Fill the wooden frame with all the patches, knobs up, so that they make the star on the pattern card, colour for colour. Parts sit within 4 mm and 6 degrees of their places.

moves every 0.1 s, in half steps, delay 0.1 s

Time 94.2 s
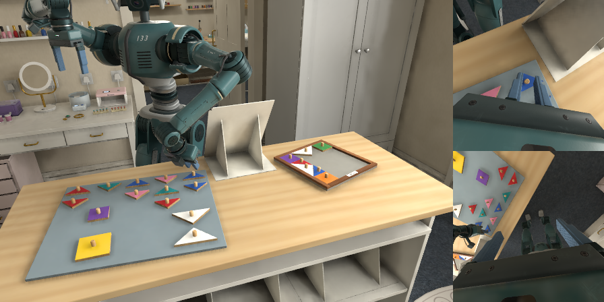C527 R371554512501600500414501550110e322512568 L466639499524581553591500459023e507554501

L500526500
L500528500
L500522500500500500477
L501510497500500500500
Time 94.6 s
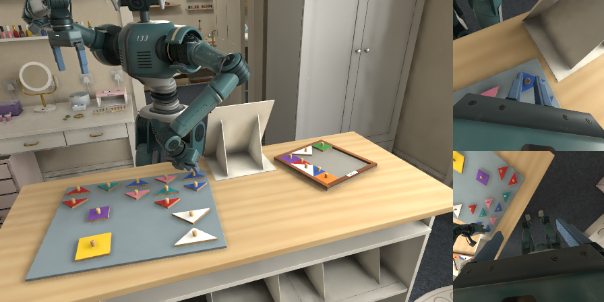C527 R371554512501600500414501550110e322512568 L466643499524581553591500459023e505555501

hold
L500498500
L498494501
L500472500
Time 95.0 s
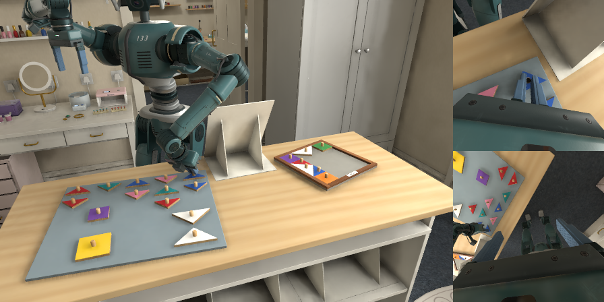C527 R371554512501600500414501550110e322512568 L466645498524581553591500459011e505556500

L500450500
L500460500
hold
L500498500
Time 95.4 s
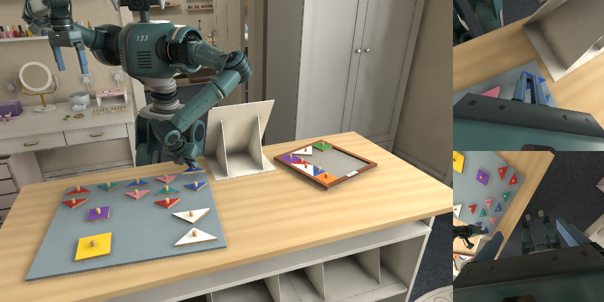C527 R371554512501600500414501550110e322512568 L466638498524581553591500459011e508553502

hold
L502500499500498500500
L514496488500490500500
L530490476500480500500
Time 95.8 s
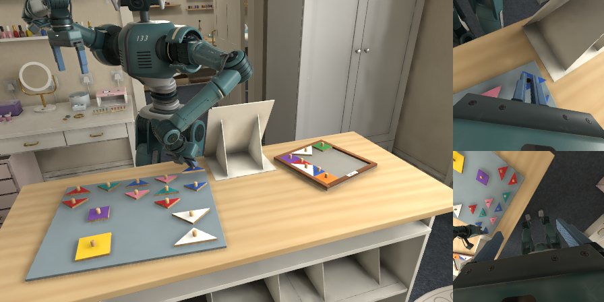C527 R371554512501600500414501550110e322512568 L466637498524581553591500459011e508553502

L548484467500470500500e529490521
L558482464500464500500
L561482465499460498500
L561484465499460498500
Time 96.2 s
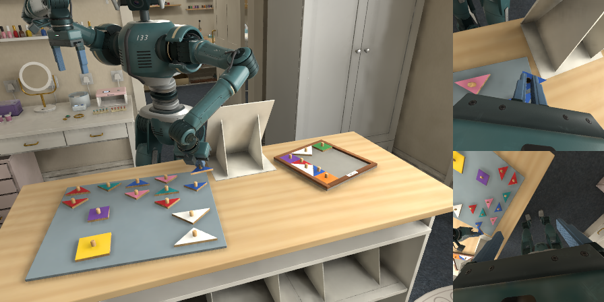C527 R371554512501600500414501550110e322511568 L475634492512581557598501478011e513552507

L562484468499460498500
L563486474500462500500
L563488479500462500500
L567488482502462499500
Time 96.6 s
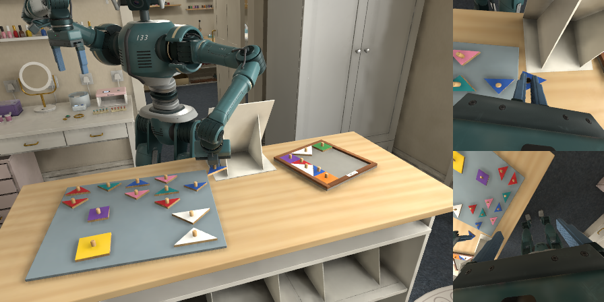C527 R371554512501600500414501550110e322511568 L486631486498581558600500503011e520551513

L566488484502462499500
L566490489499460498500
L567492495499460498500
L567492499500462500500
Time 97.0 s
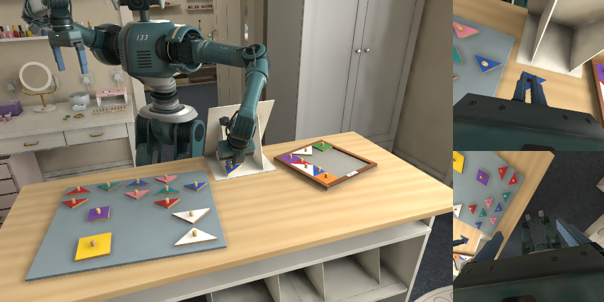C527 R371554512501600500414501550110e322511568 L501628482480581555594500534011e525551518

L567492504500462500500
L566494507500462500500
L569494512499460498500
L569496516499460498500
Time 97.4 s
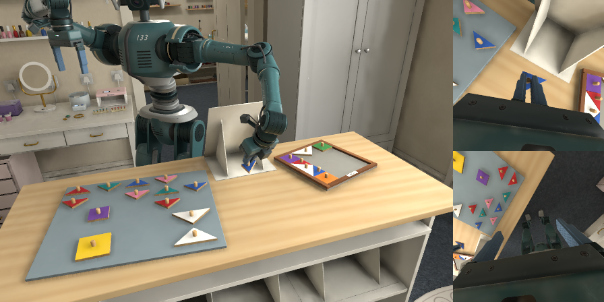C527 R371554512501600500414501550110e322511568 L515627483465581547581500559011e529551524

L566496520500462500500
L564498524500462500500e515502535
L562500529500462500500e518504540
L558500531500460500500e519504542
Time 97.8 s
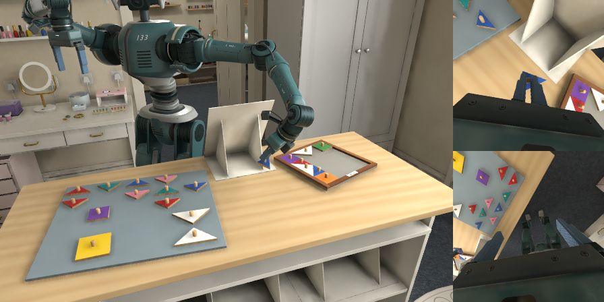C527 R371554512501600500414501550110e322511568 L529626487453581536561500580011e533550532

L558500535500460500500
L555500537500460500500
L550502537500462500500
L546502537500462500500
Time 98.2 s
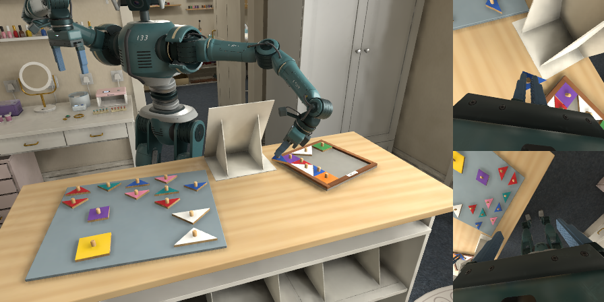C527 R371554512501600500414501550110e322512568 L541626494444580521535500594011e537551541

L544504538500460500500
L541506540500460500500
L538508539500462500500
L536508540500460500500
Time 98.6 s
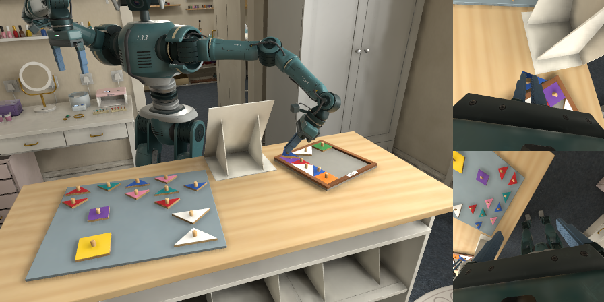C527 R371554512501600500414501550110e322511568 L549627500441580507511500599011e539550551

L533510539500460500500
L533512542500460500500e505508558
L532514540500462500500
L533516542499462498500
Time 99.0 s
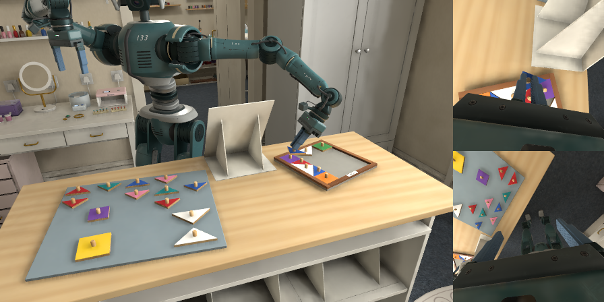C527 R371554512501600500414501550110e322511568 L557629510441580488479499598011e540551562

L531516543499462498500
L530516545500460500500
L530518545500460500500
L530520545500462500500
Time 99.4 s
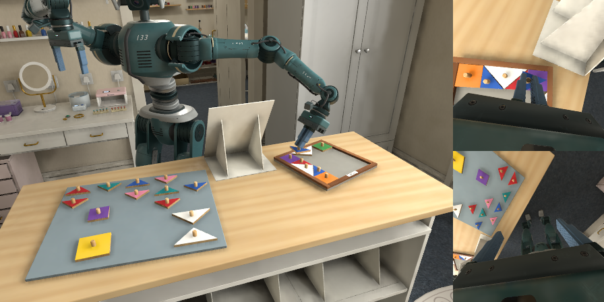C527 R371554512501600500414501550110e322511568 L564633519447580472452500588011e540552573

L524518537500470500500
L516514528500478500500
L510506515499488498500
hold
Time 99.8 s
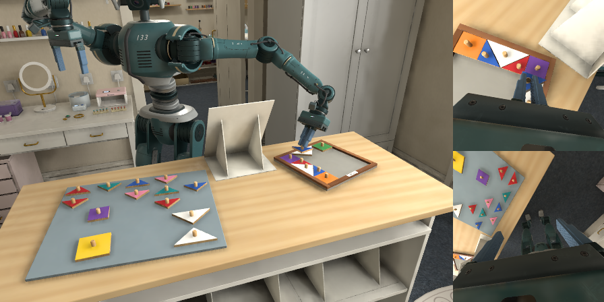C527 R371554512501600500414501550110e322511568 L568636526454580462435499576011e539554582

hold
hold
L500518500
L500536500
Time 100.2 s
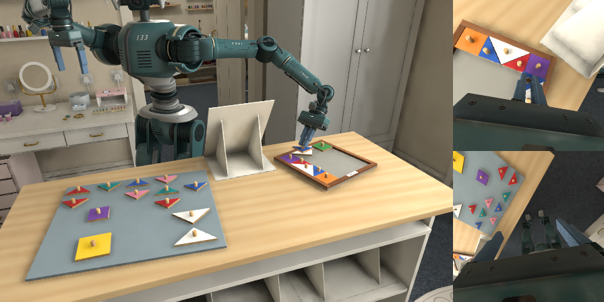C527 R371554512501600500414501550110e322511568 L569637527456580460432500574011e538554583

L499538498
L500528500
L496516502
L493510504
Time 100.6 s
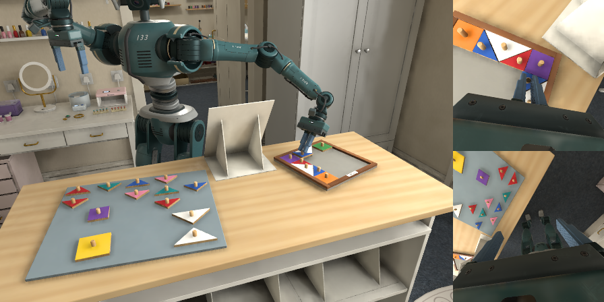C527 R371554512501600500414501550110e322511568 L569643527456580460433500574011e538559581

L493506504
L496504502500500500513
hold
hold
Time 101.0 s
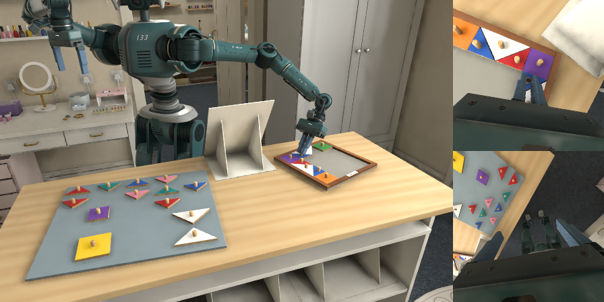C527 R371554512501600500414501550110e322511568 L568645527456580460433500574011e538559582

hold
hold
hold
L500478500
L500460496
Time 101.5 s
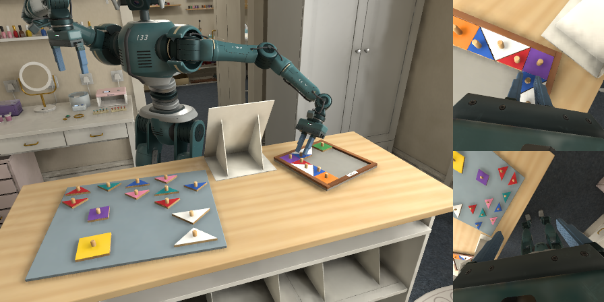C527 R371554512501600500414501550110e322511568 L568645527456580460433500574024e538560582

L496466471502500499500
L492484441503502496500
L488494410504506495500
L484494394506506495500
